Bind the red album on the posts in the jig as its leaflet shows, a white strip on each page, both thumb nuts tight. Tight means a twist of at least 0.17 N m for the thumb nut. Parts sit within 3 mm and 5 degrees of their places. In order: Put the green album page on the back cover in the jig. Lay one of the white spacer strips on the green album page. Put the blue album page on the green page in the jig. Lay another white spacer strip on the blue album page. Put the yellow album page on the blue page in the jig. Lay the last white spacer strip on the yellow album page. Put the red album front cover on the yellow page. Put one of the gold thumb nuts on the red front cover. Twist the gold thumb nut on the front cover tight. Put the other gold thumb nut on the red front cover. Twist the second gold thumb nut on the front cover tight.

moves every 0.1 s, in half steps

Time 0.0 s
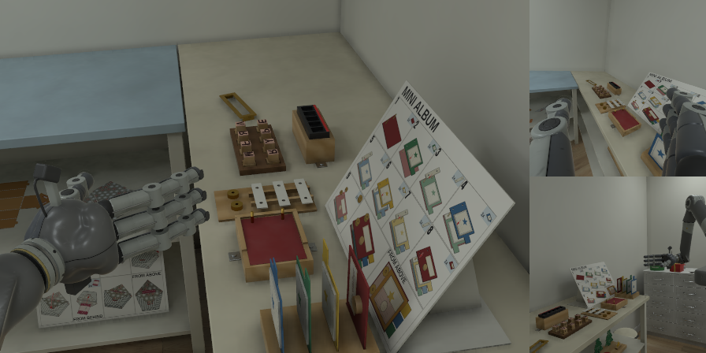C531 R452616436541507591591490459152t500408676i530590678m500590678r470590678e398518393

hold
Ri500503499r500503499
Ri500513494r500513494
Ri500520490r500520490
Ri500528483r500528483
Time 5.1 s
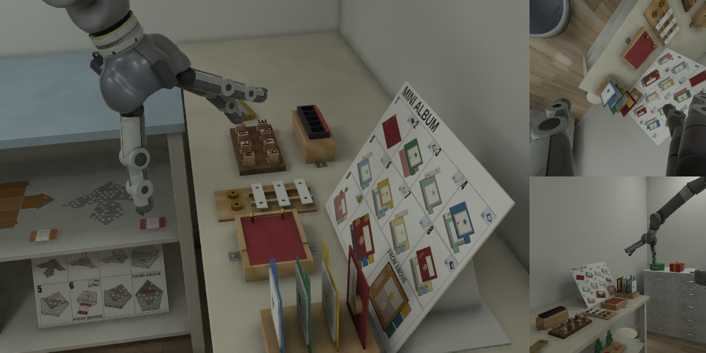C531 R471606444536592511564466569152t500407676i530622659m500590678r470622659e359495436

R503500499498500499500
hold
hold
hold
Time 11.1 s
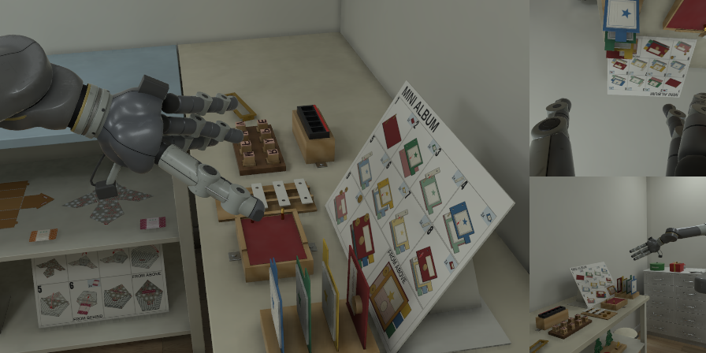C531 R487605429586549514484500599152t500407676i530622659m500590678r470622659e363563344

R500546500e501544498
R499540502e500540500
R499540502e498542499
R500544500e498544499
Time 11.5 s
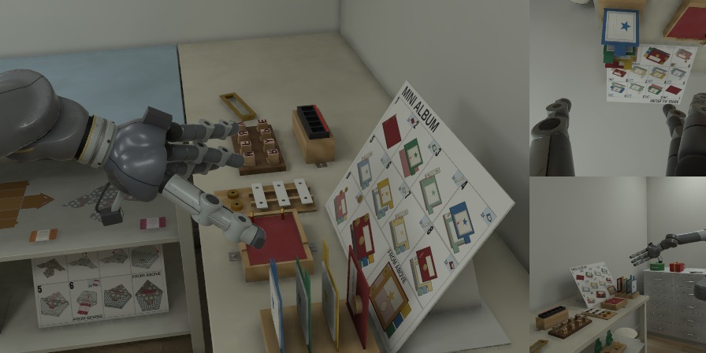C531 R487615429586549514484500599152t500407676i530622659m500590678r470622659e364572344

R501546498e498544499
R500544500e498544499
R500544500e500546500
R500542500e500544500
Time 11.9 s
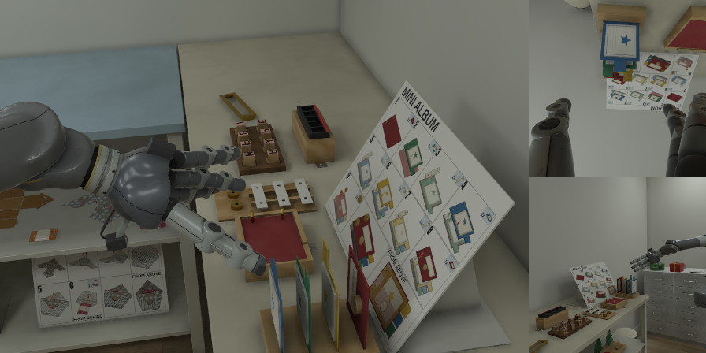C531 R487625429586549514484500599152t500407676i530622659m500590678r470622659e363582344

R500542500e500544500
R500542500e498544499
R500546500e500544500
R500544500e500544500
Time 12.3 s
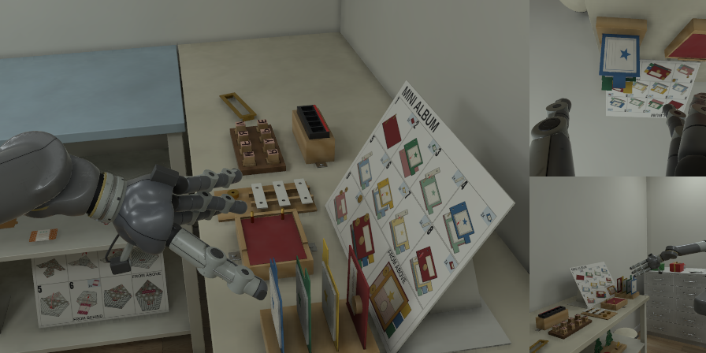C531 R487634429586549514484500599152t500407676i530622659m500590678r470622659e363592344

R499540502e498542499
R500534500e497540501
R500524500e496530501
R500512500
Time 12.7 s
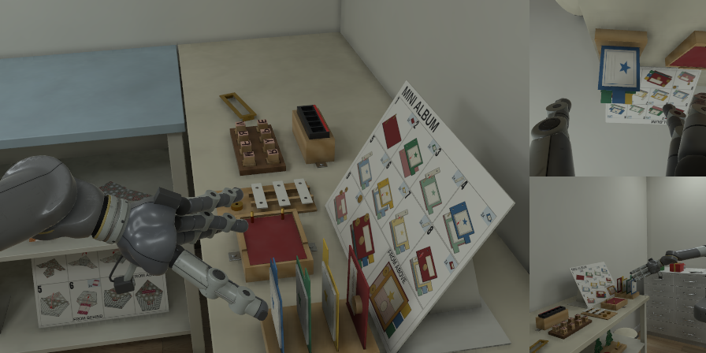C531 R487642429586549514484499599152t500407676i530622659m500590678r470622659e363601345

hold
hold
hold
hold
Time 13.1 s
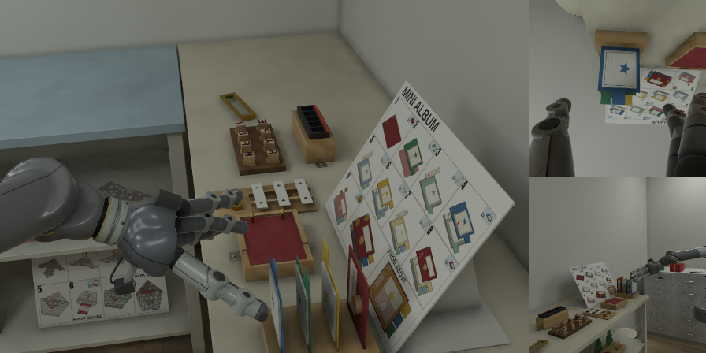C531 R487642429586549514484500599152t500407676i530622659m500590678r470622659e363601345

R517514505t500504500i500503497m500496500r500503497
R537528509t500512500m500488500
R553540510
R557542511t500510499i500503497m500490499r500503497
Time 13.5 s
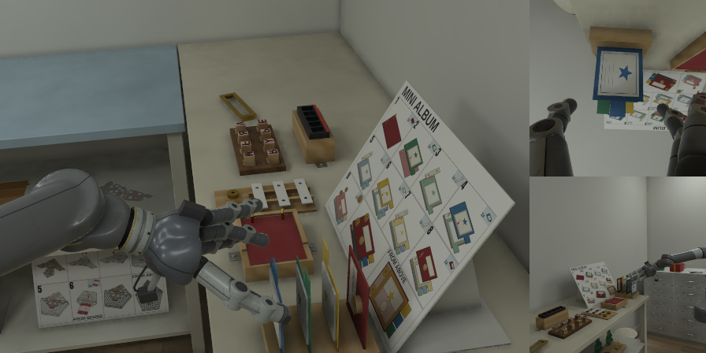C531 R496648431586549514484500599137t500418676i530622660m500579678r470622660e371602346

R555542511t500508499m500490499
R549538511t500507500m500489500
R536528507t500507500m500495500e539528504
R522518505t500507500m500494500e523524499
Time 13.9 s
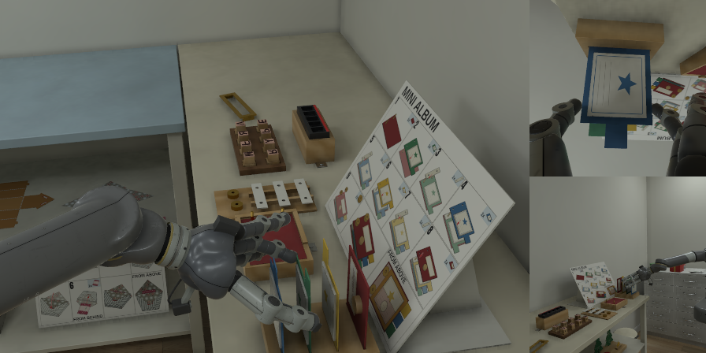C531 R506656433586550514484500599118t500427676i530621660m500569678r470621660e383608347

R510510501t500507500e511512499
Rt500499501i500503497m500493501r500503497e503502499
Rt500511501i500500499m500476500r500500499
Rt500502499i500504496m500500501r500504496
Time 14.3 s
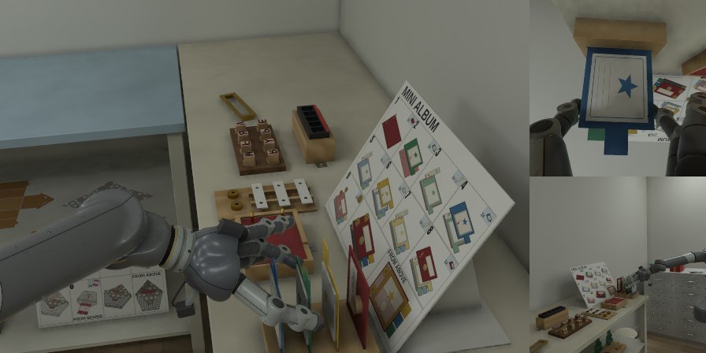C531 R506656433586549514484500599097t500433677i530619662m500554679r470619662e384609347

Rt500507499m500502500
Rt500508499m500506499
Rt500510500m500503499
Rt500502500i500503498m500494500r500503498
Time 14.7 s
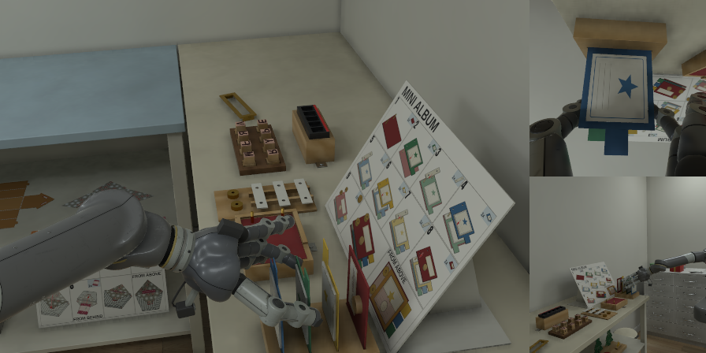C531 R506656433586549514484500599095t500441676i530620661m500560678r470620661e384609347

Rt500502500i500499501m500491500r500498501
Ri500495504m500490500r500495504
Rt500503500i500493506m500492500r500492506
Rt500505500i500493505r500492506
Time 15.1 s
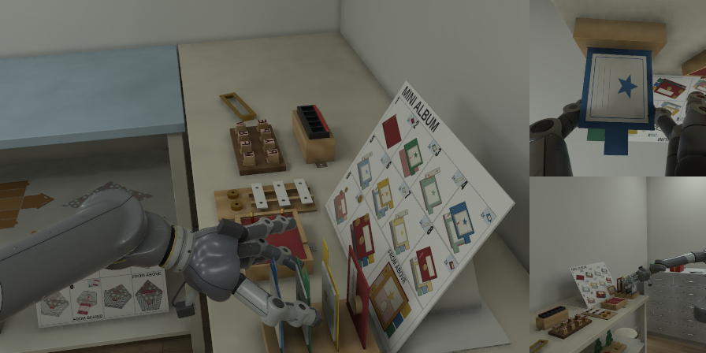C531 R506656433586549514484500599090t500440676i530616665m500554678r470615665e384609347

Rt500506500m500493500r500492505
Ri500497502r500493504
Rt500506500r500494504
Rm500492499r500493504
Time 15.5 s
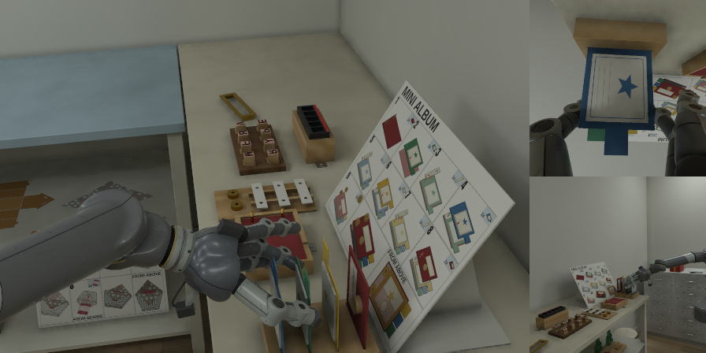C531 R506656433586549514484500599090t500441676i530607671m500554678r470606671e384609347

hold
R500498500
R500490500r500497501
R500480500
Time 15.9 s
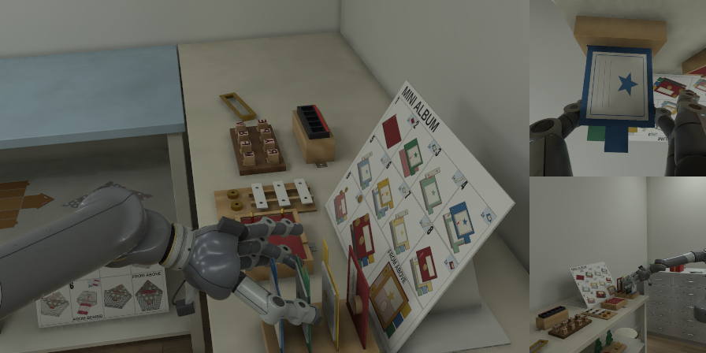C531 R506655433586549514484499599089t500441676i530607671m500554678r470600674e384608348

R500470500
R500462500
R500458500
R499456504
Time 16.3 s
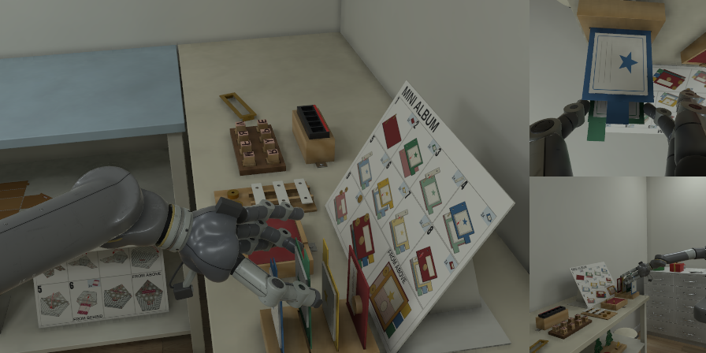C531 R506647433586549514484500599089t500441676i530607671m500554678r470600674e382603349

R497456516502500501500
R496456532503504503500
R493462556506508508500
R488472578509510513500e548458548
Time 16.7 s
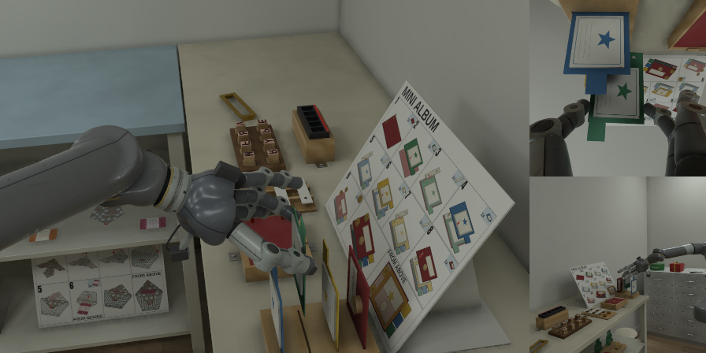C531 R505638442584552513488495599089t500441676i530607671m500554678r470600674e385595354

R487482588512512516500e558460558
R487492588513516519500e561462565
R490500574516520524500
R493506556521524527500
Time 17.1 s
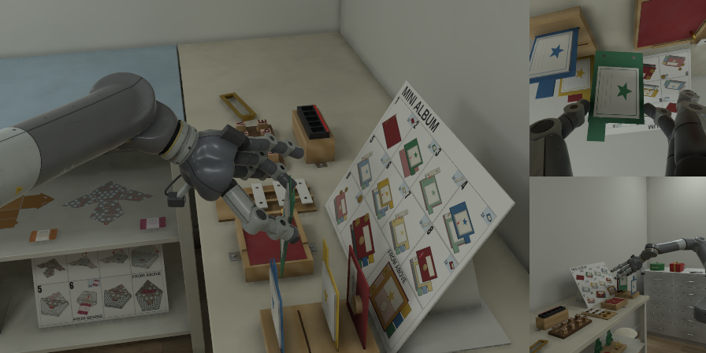C531 R502637459576564508503483598089t500441676i530607671m500554678r470600674e397588367

R496512532524526530500
R498516520525528535500
R500518515524530537500
R500518515525530535500e538518524
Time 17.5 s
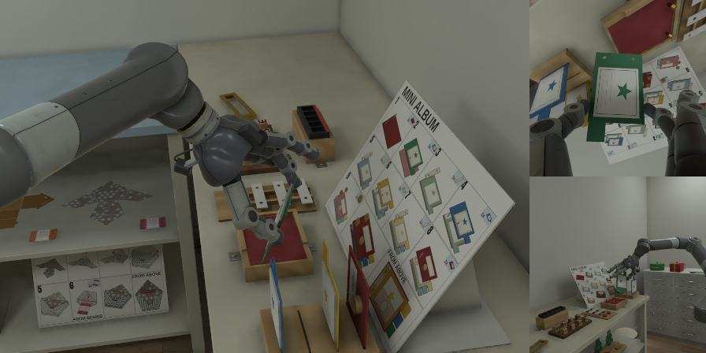C531 R502641464559580507531469590089t500441676i530607671m500554678r470600674e406587375

R500518513525528535500e538524518
R501518511525528535500e536524518
R501518511525530535500e535526517
R501520511525530535500
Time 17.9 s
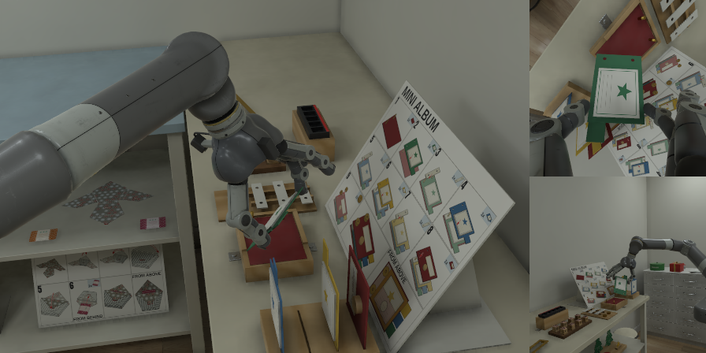C531 R501646467538592512559465573089t500441676i530607671m500554678r470600674e414593379

R501520511527530535500
R501520511527530535500
R501524509525530535500
R501528509525530535500
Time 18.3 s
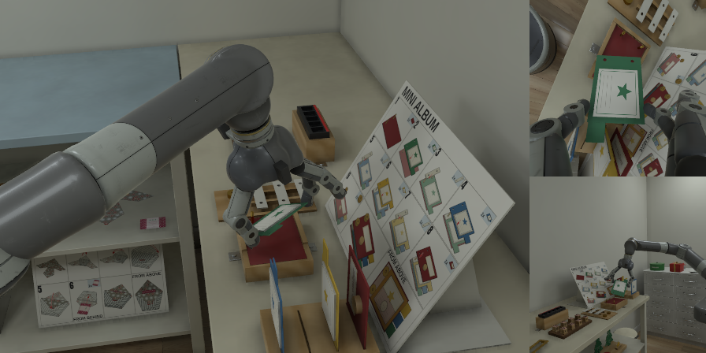C531 R501651469517595524582472550089t500441676i530607671m500554678r470600674e421600382

R501532509525530535500e525556495
R502534507525530533500
R500534506525528533500
R500530506524526530500
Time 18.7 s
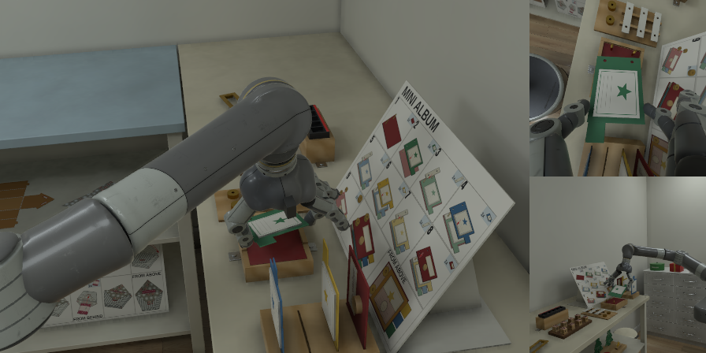C531 R501658471500591541596488526089t500441676i530607671m500554678r470600674e426611381

R500528506519522527500
R501522504514518521500
R499512504509510511500
hold
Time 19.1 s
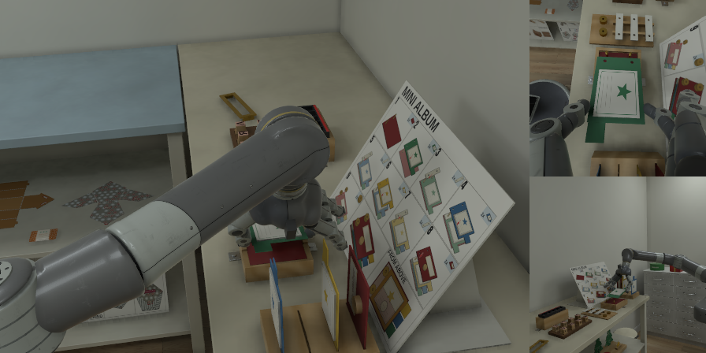C531 R500662473494587549599499514089t500441676i530607671m500554678r470600674e427619380

hold
hold
R501504511
R499506523499498502500e512508516
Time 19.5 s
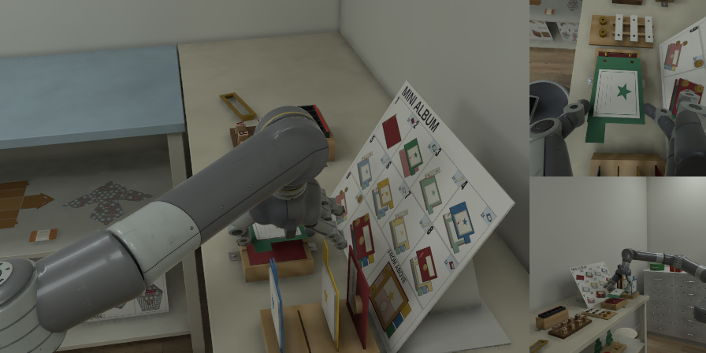C531 R500662474494587549599499515089t500441676i530607671m500554678r470600674e428619380

R497506530
R496502526
R494502519
R498504514
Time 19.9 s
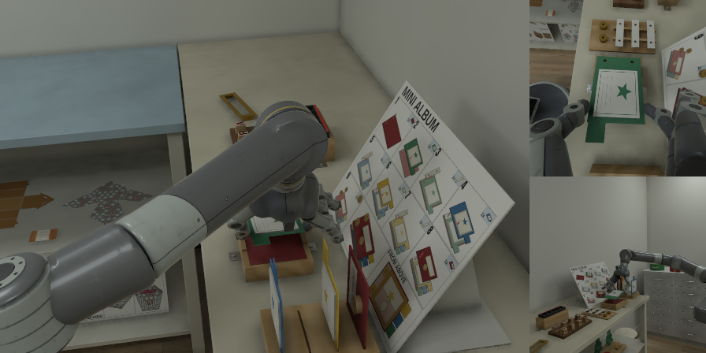C531 R499663479493587549599500515089t500441676i530607671m500554678r470600674e430620383

R500506508
R499506504
R499506502
R499508502
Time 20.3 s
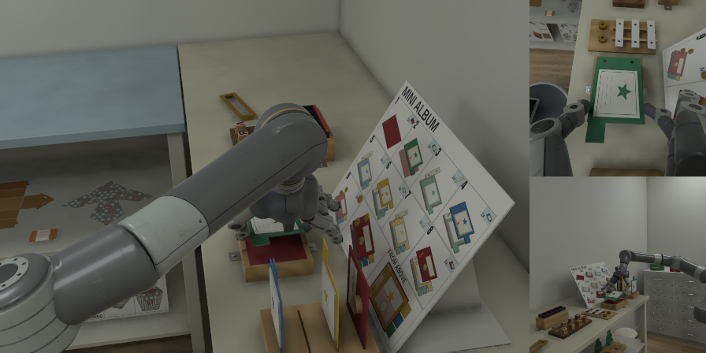C531 R500664480493587549599500515089t500441676i530607671m500554678r470600674e430621384

R500512500
R500512500
R500510500
R500510500
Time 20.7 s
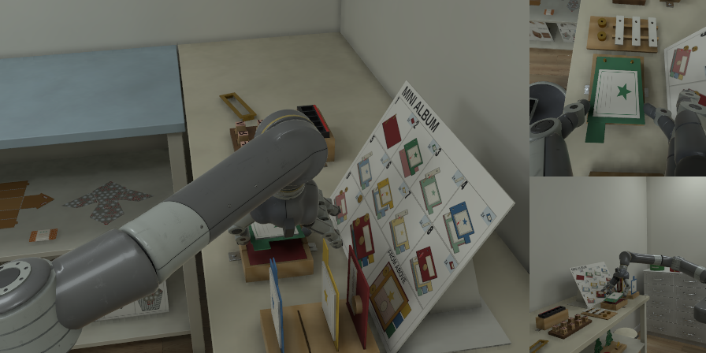C531 R500667481493587549599500515089t500441676i530607671m500554678r470600674e430622383

R498512499
R498514499
R500516500e501516496
R502516501
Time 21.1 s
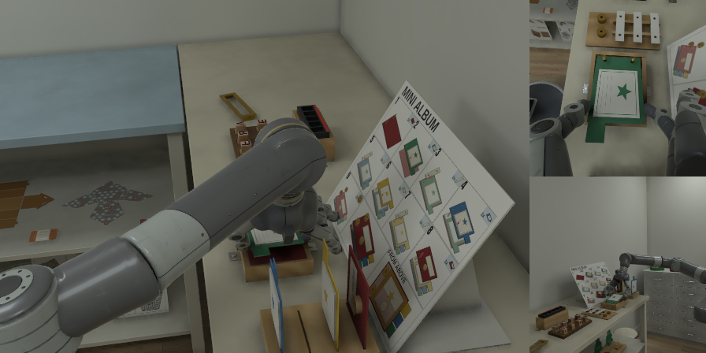C531 R499670481493587549599500515089t500441676i530607671m500554678r470600674e431624383

R500514500
R498510499
R500506500
R500504500
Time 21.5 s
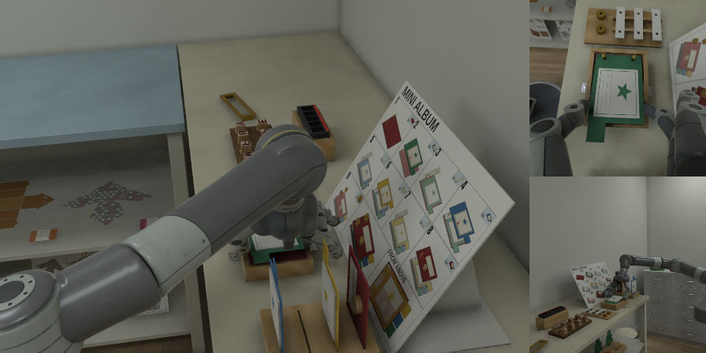C531 R499672481493587549599500515089t500441676i530607671m500554678r470600674e431626382

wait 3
Rt500503501i500503498m500495501
Rt500495503i500498501m500504503r500497502
Rt500479503i500492504m500521503r500494503
Rt500474501i500486506m500528501r500492504
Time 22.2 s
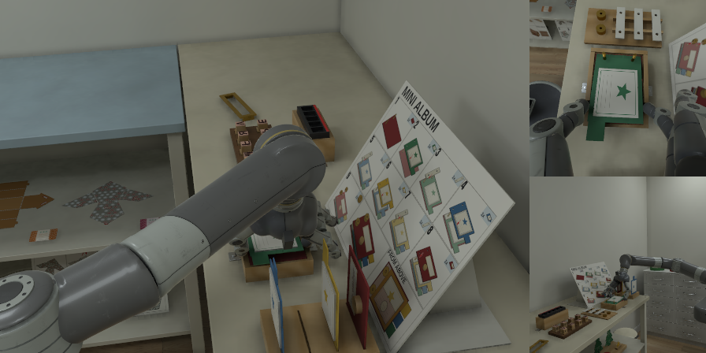C531 R499672480493587549599499515101t500434679i530602674m500559681r470597675e430626382

R502504501t500474498i500490504m500531498r500493503
Ri500495501
Ri500498500m500510498
Rt500496498
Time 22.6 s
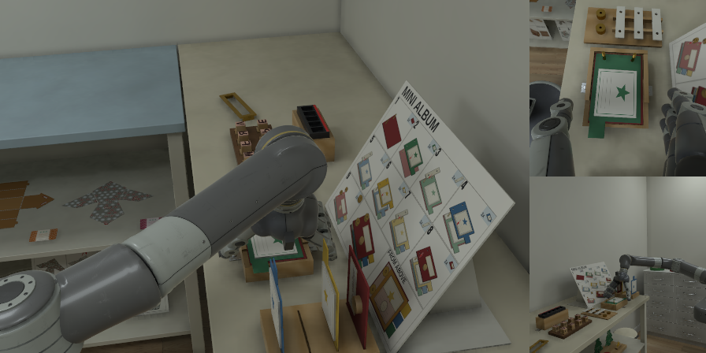C531 R499673480493587549599500515152t500410677i530592678m500589679r470591678e431626382

hold
R499488504500498500500t500507499i500491500m500492500r500491500
R497468510500496500500t500511500i500488500m500488500r500488501
R496456520497488497500t500511499i500489499r500489499
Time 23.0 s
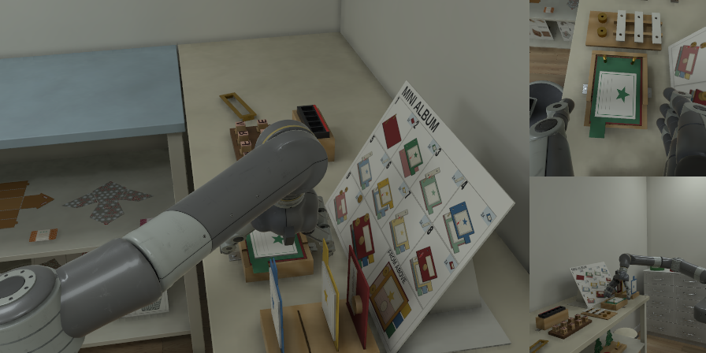C531 R499669481492587549599500517144t500415677i530582679m500582679r470582679e431624383

R495456530494478492500t500509499i500490499m500491499r500489499
R493464544493470489500t500507499i500489499m500490499r500490499e521468555
R490476551491460489500t500506500i500488500m500489500r500488500
R491484556490454486500t500506500i500495500m500496500r500494500
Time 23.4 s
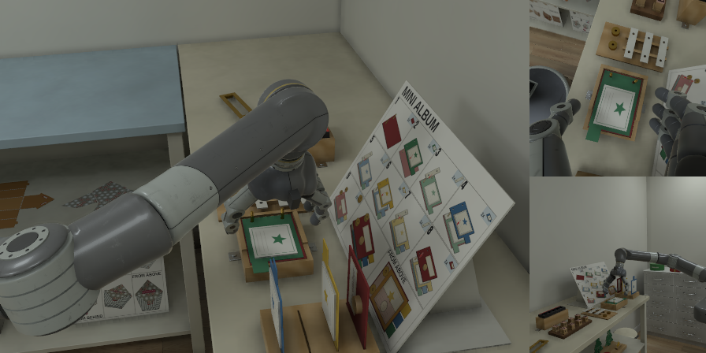C531 R498662490488590542592495539122t500425676i530569678m500570678r470569678e435616395

R490488558490452484500t500507500i500495500m500495500r500495500
R488488559490452484500i500499500m500501500r500499500
R488490559490452484500t500499500i500496500m500497500r500496500e512476577
R488492559488454484500t500500499i500499500m500497500r500499500e509480578
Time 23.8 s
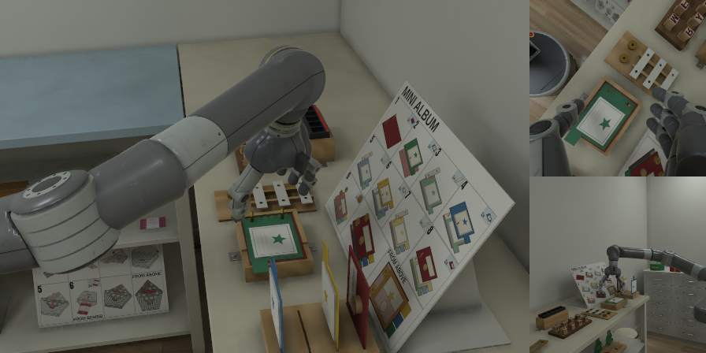C531 R495659502485594530570489570114t500430676i530565678m500568678r470565678e438609411

R490496560488454484500t500499500i500499500m500499500r500499500
R490500560490452484500t500505500i500498500m500499500r500498500
R488504559490452484500i500500501m500499500r500500501
R488508559488452484500i500499500m500498500r500499500
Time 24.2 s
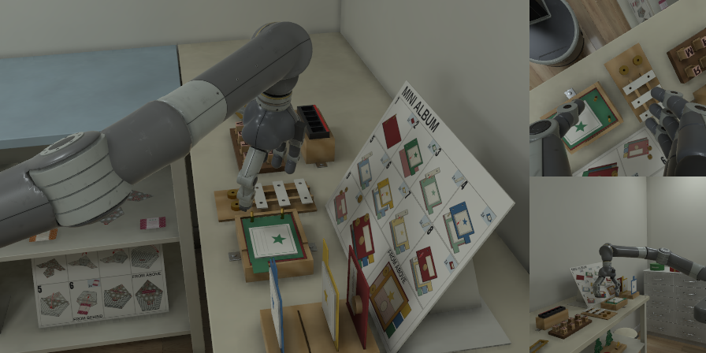C531 R493659515487598517539489592110t500432676i530563678m500565678r470563678e438605429

R486512558488452484500i500501500r500501500
R488514559490454484500m500499500e495498563
R489514555490456484500e496502560
R489512549491460487500
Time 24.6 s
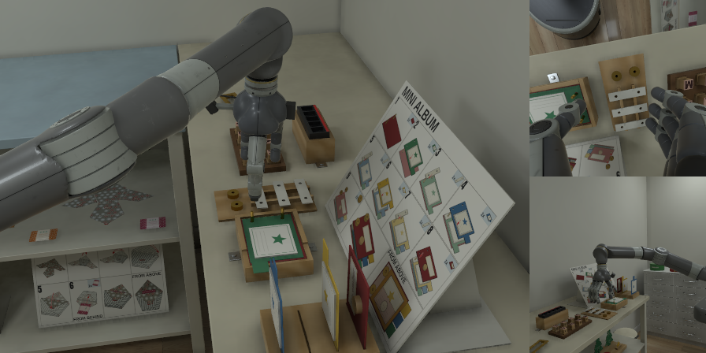C531 R491662528495600505503495600107t500434676i530564678m500564678r470564678e437604444

R489510541493466489500
R494506525496478492500
R498502512499490496500
hold
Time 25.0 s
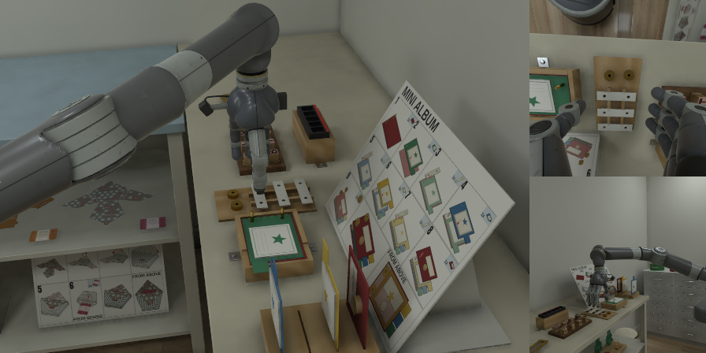C531 R489664534499600501485499599107t500434676i530564678m500564678r470564678e436603450

hold
R501516498
R501532498
R501542498
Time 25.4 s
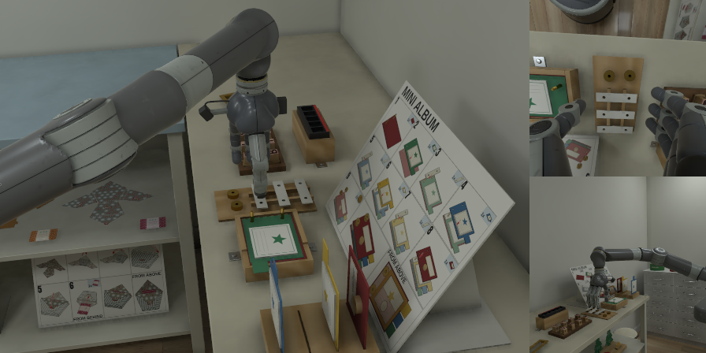C531 R489667534500600501485499599107t500434676i530564678m500564678r470564678e437605450

R498544499
R498542499e511526491
R501538498
R501530498
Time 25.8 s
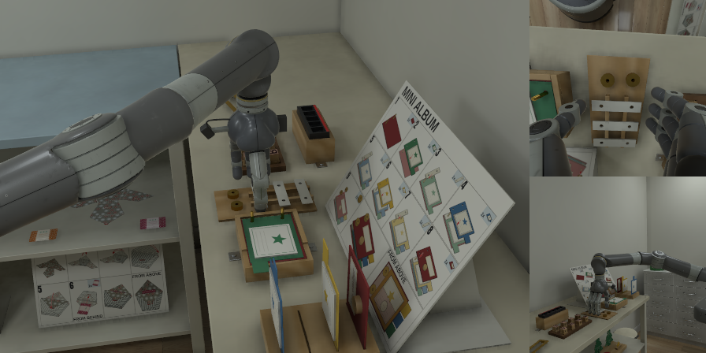C531 R489676534500600501485499599107t500434676i530564678m500564678r470564678e439609448

R498520499
R498510499
hold
hold
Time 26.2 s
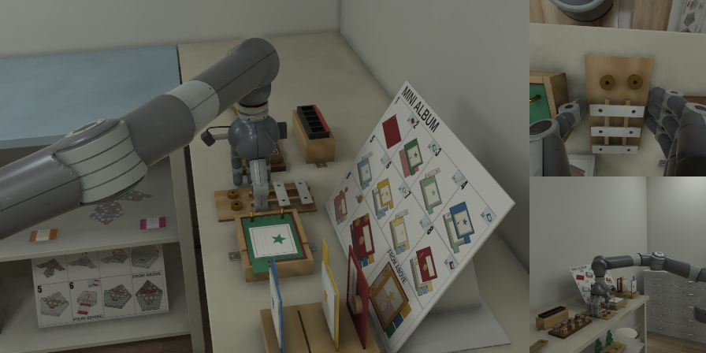C531 R489679534500600501485498599107t500434676i530564678m500564678r470564678e439611447

hold
Rt500508500i500491500m500492500r500495500
Rt500511500i500490500m500489500
Ri500495500m500495500r500495500
Rt500501500i500496500m500495500r500495500
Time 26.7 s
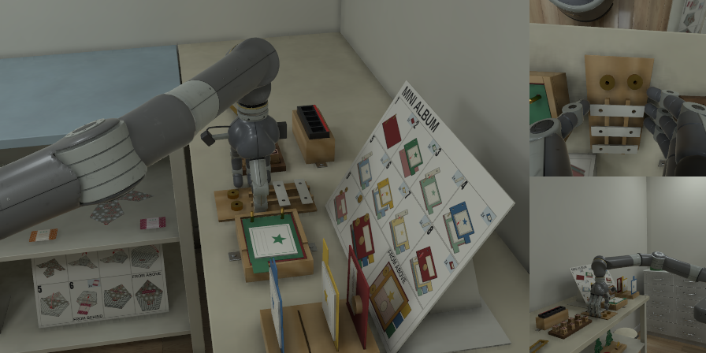C531 R489679534500600502485498599091t500442676i530556678m500557678r470559678e439611447

Rt500494500m500499500r500495500
Rt500496500i500499500r500499500
Rt500501500i500498500m500498500r500499500
Rt500507500i500496500m500495500r500497500
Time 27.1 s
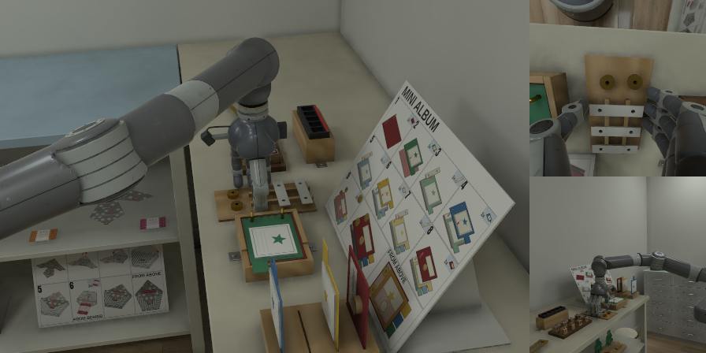C531 R489679534500600501485498599094t500438676i530554678m500556678r470556678e439611447

Rr500496500
Rt500501500i500499500m500499500r500499500
Rt500503500i500499500m500497500r500499500
Rt500506500i500498500m500496500r500499500
hold
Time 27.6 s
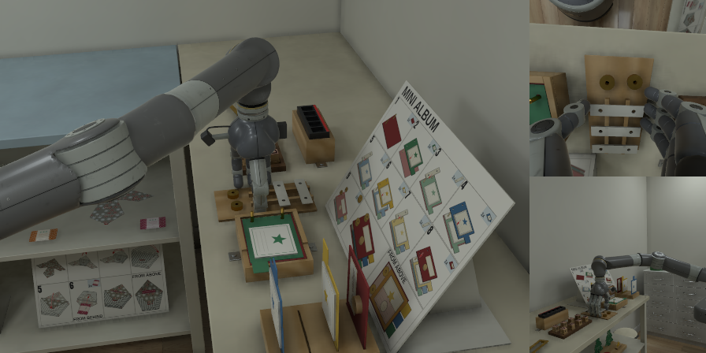C531 R489679534500600502485498599090t500442676i530552678m500555678r470553678e439611447

Rt500506500i500496500m500494500r500497500
hold
Rm500493500
Rt500506500m500492500
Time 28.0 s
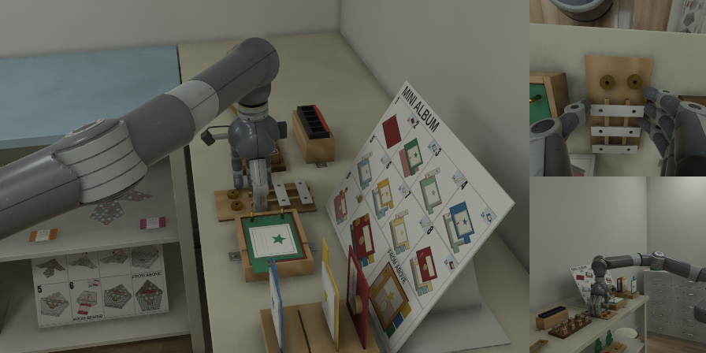C531 R489679534500600502485498599090t500442676i530550678m500556678r470551678e439611447

R500494500500502500500i500499500m500494500
R500480500500506500500t500505500
R501468498500512500500t500503500m500495500
R502464494500522500500r500501500
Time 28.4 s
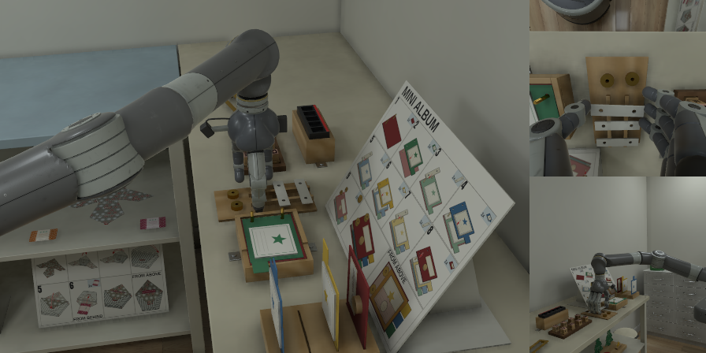C531 R489674533500600502492498600090t500442676i530549678m500556678r470551678e439608448

R503464490500534500500t500502500i500501500e495484496
R505466485498544499500m500495500e495488490
R503472482500552500500e499490489
R504480480500556500500t500503500m500494500e498490485
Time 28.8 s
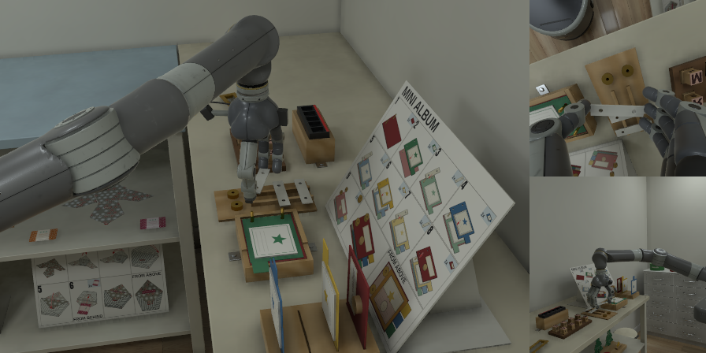C531 R490668530501600502527498596090t500442676i530550678m500556678r470551678e438605446

R505484478500558500500i500499500e500492485
R507486479500558500500t500504500m500493500r500499500e498492485
R507488479500556500500e499494483
R505492476500556500500m500494500e502496482
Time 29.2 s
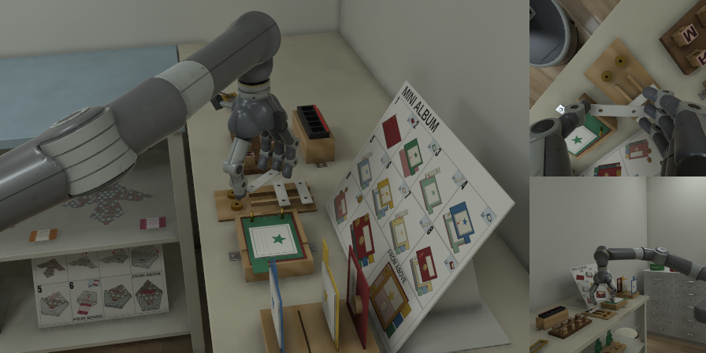C531 R491665525502600501566498575090t500442676i530549678m500556678r470551678e437604442

R506498475500558500500m500495500e502498480
R506502473499558502500t500503500e502502480
R506504473499556502500i500501500r500501500e503504478
R506506475500552500500e503504478
